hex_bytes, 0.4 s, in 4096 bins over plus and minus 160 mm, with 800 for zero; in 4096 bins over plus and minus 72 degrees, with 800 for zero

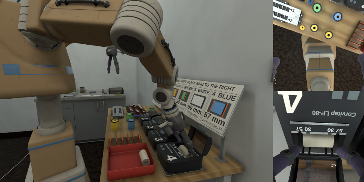R 192 295 455, 40 91 8, -19 0 98, 60, tips 0 -39 146, 0 38 147. L -150 4 784, 0 100 0, 55 0 -84, 126, tips 0 75 146, 0 -74 147. Base. Camera 367, 0 16 99, 100 1 0

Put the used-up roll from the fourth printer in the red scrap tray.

81B7F687E800800800850800800800800800800800800800800800800000800800800800800800800800800
